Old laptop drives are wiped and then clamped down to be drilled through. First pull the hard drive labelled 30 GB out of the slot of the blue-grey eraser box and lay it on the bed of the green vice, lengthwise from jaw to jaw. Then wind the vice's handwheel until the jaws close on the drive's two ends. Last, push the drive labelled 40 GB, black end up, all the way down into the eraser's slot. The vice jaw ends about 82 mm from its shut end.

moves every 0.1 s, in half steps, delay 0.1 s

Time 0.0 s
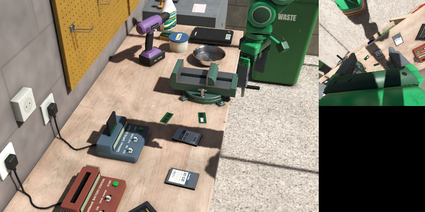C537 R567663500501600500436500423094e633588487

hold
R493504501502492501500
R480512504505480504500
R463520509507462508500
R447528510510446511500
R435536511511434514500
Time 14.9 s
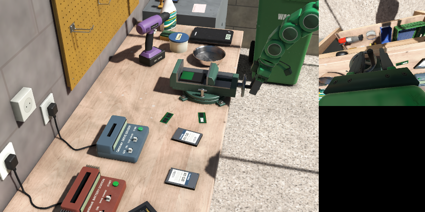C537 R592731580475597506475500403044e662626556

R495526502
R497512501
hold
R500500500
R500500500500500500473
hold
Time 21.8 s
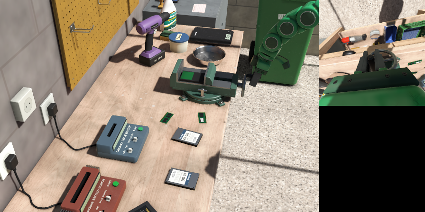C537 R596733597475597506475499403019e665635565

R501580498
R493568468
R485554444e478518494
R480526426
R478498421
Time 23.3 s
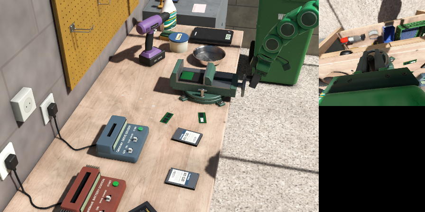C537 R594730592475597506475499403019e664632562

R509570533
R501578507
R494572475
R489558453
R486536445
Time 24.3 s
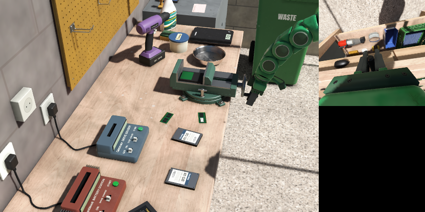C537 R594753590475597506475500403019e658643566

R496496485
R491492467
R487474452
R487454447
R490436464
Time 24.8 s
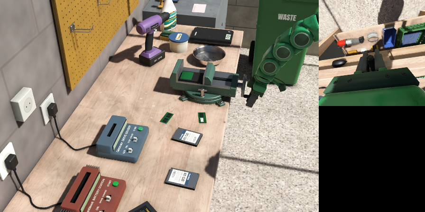C537 R592749582475597507475500403019e656636561

R497426488
R503426517
R511438538
R516456561
R519480576
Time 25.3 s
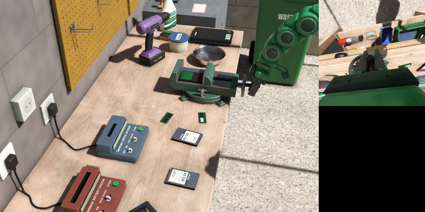C537 R592733582475597506475500403019e661629558

R519514577
R517540568
R513562546
R508574521
R499574493
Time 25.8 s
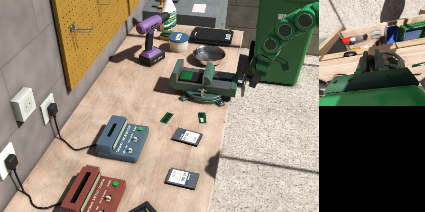C537 R596738600475597506475500403019e663637567

R490566469
R485548444
R481524429
R481494423
R483466432
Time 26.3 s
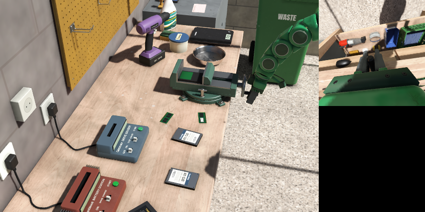C537 R594753590475597507475500403019e657642566

R487444447
R491430467
R499424497e532466484
R505428522
R512444545
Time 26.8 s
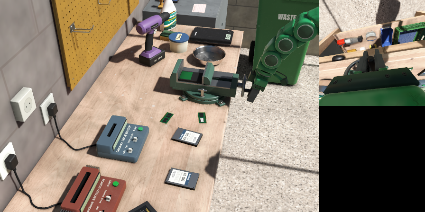C537 R591738580475597506475500403019e658631558

R516462563
R519490576
R519520576
R516546561
R511566538
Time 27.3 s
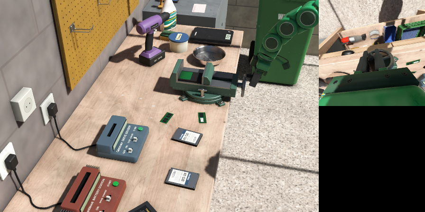C537 R595732596475597506475499403019e664633564

R504576511
R498574486
R488560459
R484544437
R481514429
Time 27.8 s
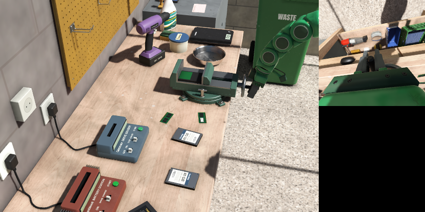C537 R595750597475597506475500403019e660643568

R484490431e482476467
R488476450
R491476467
R494480480
R496482485
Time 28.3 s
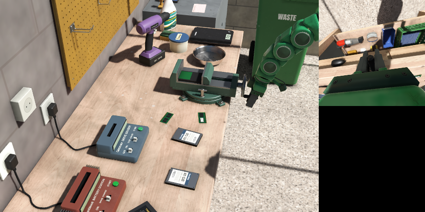C537 R592749582475597507475500403019e656638562

hold
hold
hold
R497490492502500501517
hold
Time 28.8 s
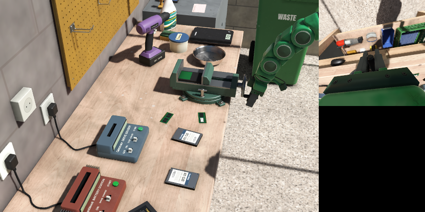C537 R592748582475597506475500403019e656638562

R499494497
R500498500500500500500
R502490501
R507474499
R512450497
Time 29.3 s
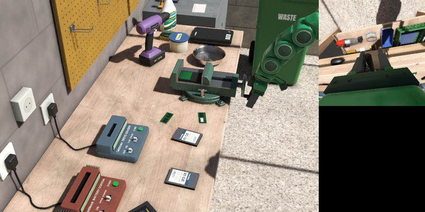C537 R591746580475597506475500403036e657636561

R518424495
R515414487501494498540
R505414471503480495540
R481438451506464492540
R456474430509446491529
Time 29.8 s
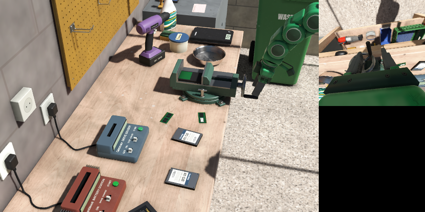C537 R595727577476597507481502402060e665625554

R438498420510436489500
R433502417510434487500e426508465
R432502419510434487500
R434502420510434489500
R435504418507432490500
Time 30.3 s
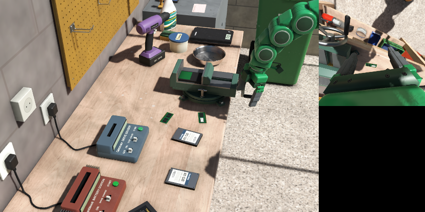C537 R579723557483598504538510408089e649624545

R433504417507432490500
R432504419507432490500
R435504418504432491500
R434502420503434493500
R434502420503434493500
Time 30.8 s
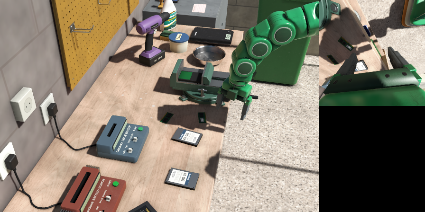C537 R561725534492600501587508451089e627626530

R435506418502432492500
R434504420502432492500
R433502417501432494500
R434504420499432493500
R435502423498434495500
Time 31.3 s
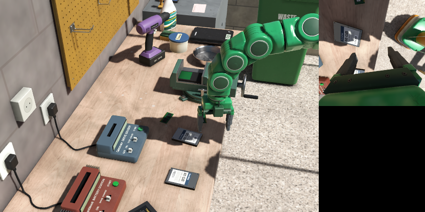C537 R543725512500600499599501513089e605630509

R440504425498438495500
R442500430496440494500
R440500430495440496500
R439502427494438495500e432526434
R439506427494438495500e428528446
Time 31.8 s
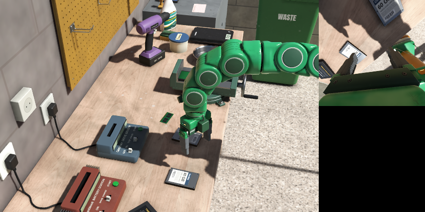C537 R526726491506600497575497567089e586638486

R440514430492440494500e431542454
R453532440493450497500
R467552458495464497500
R482552478496480498500
R494540495
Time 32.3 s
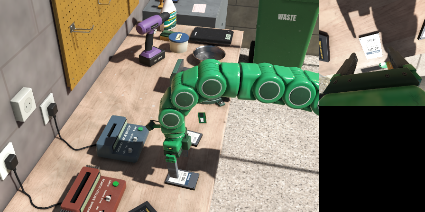C537 R512732474513599497533499594089e569650473

R499520502
R499506502499500502500
hold
hold
hold
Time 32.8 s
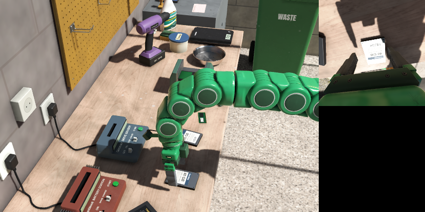C537 R511738473513599496530500595089e568653473

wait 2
R503514504
R506528507
R507530508
R506524507
R502514505
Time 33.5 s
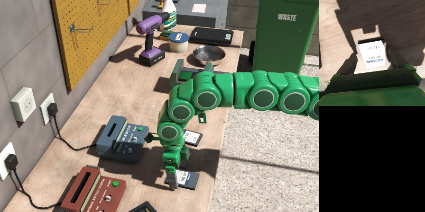C537 R512743474513599496530500595089e567655474

hold
hold
R500498500500502500460
R500500500500502500460
R500500500500500500460
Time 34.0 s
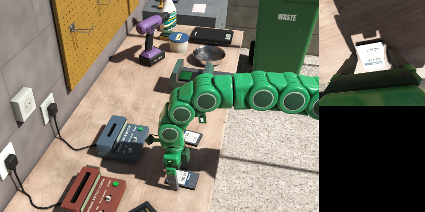C537 R512745475513599496531500595089e567655474

R500498500500498500460
R500498500500500500490
R500500500500500500490
R500500500500500500490
hold
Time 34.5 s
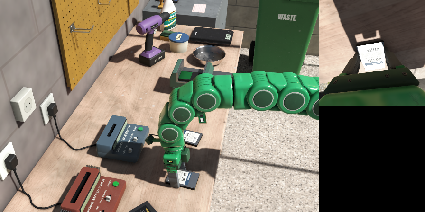C537 R512745475513599496531500595069e567656474

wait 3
R496480503
R492458507
R485432513501500503500
R477416520502500505500
R464428529504500515500
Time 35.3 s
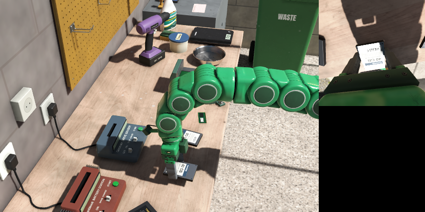C537 R510734477512599497531500595069e568652475

R453448538507498528500
R452468539508498535500
R451478539511498538500
R454488536511498538500
R452484535511498538500
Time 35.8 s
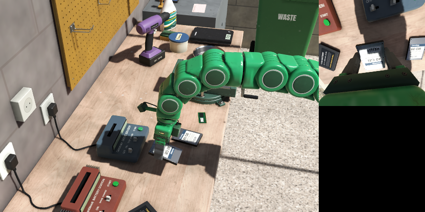C537 R497723487484599504529501596069e573643479

R452484537509500537500
R453486538511500538500
R454482536511498538500
R456484537511498538500
R453484538511498538500
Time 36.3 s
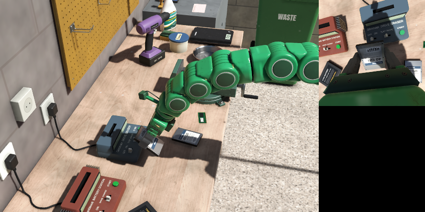C537 R483718498449585513528502596069e581637484

R454486536511498538500
R455482534511498538500
R460484534510498536500
R467486527509498528500
R475490519505500522500
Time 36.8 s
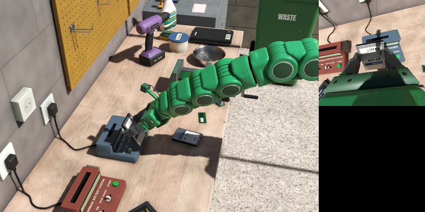C537 R472714506426565519526501597069e582640487

R479492517504500520500
R482492516505498518500
R484494515504498515500
R488496512503498512500
R488496512504500511500
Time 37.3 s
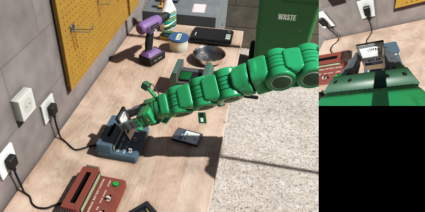C537 R466711511416550521525501597069e582647486

R488494512504500511500e505528504
R489496510504498511500
R488496512502500510500
R489498510501500512500
R487496509503498512500
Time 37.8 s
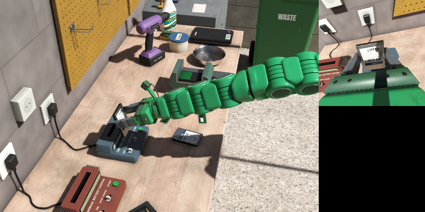C537 R462710514412542523526501597069e583654488

R488498507503498512500e516558541
R487494509503498512500e512556545
R488492512505498513500e510554549
R488492512505498513500e507552545
R486488511504498515500e504550542
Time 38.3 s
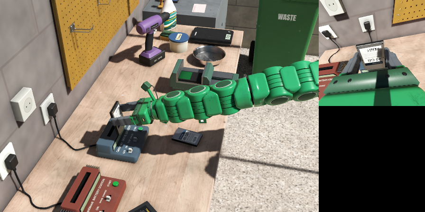C537 R459709517408531524525500597069e586668498

R482492518503500517500e498556541
R477496520506500520500e493566543
R479502521506500520500e491570538
R486516511504500515500e494560526
R496524505e496542514
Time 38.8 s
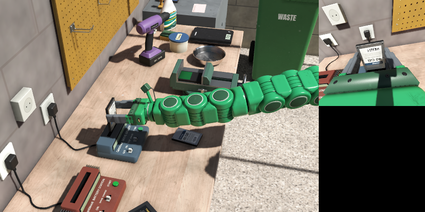C537 R454708521404515524525500597069e584682508

R499520502
hold
hold
hold
hold
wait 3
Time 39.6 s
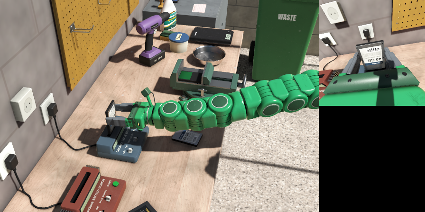C537 R453712521404514525525500597069e584688510

hold
R500500500
hold
R500500500
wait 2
R499504502
R496510503502500501500e496508500
R497514501e496508500
R499514502e497508501
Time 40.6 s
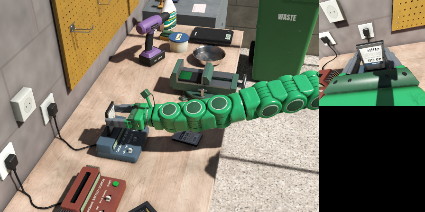C537 R453714521404513525525499597069e583689510

R500516500e497512501
R500522500e497516501
R500530500e497518501
R499538502e496520500
R499536502e496518500
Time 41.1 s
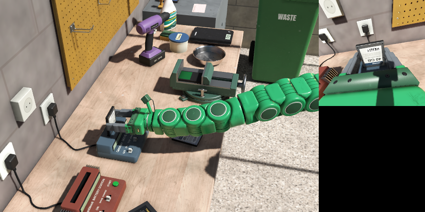C537 R453719521404512525525499597069e583693510

R500532500e496516500
R500528500e496514500
R500524500e496512500
R500520500
hold
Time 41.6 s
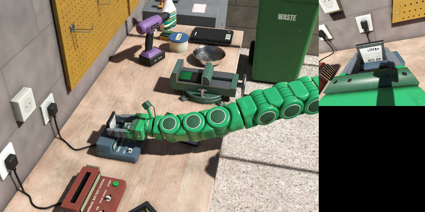C537 R453724521404511525525499597069e582698511

hold
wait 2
R497510501499500497500
R497502501
R497500501498500499500e495488496
R499500502500500500500
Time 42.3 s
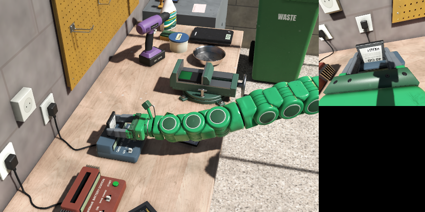C537 R453724522404512525525500597069e582698511

hold
hold
hold
R500500500500500500517
hold
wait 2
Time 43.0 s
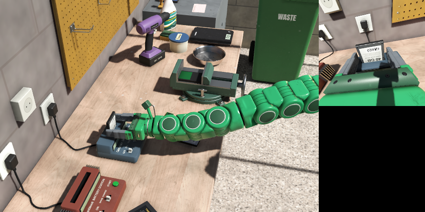C537 R453724522404512525525500597086e582696510

R504492497500500500508
R512478497e510470487
R518470495e513452477
R520470494e512446470
R520468492e512442461
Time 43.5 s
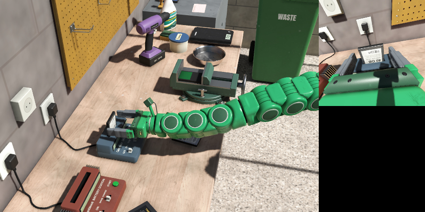C537 R455721521404511525525500597094e584691508

R519470493e509444458
R520470494e509448458
R523464493e512446452
R526462492e513446449
R525456494e516448448
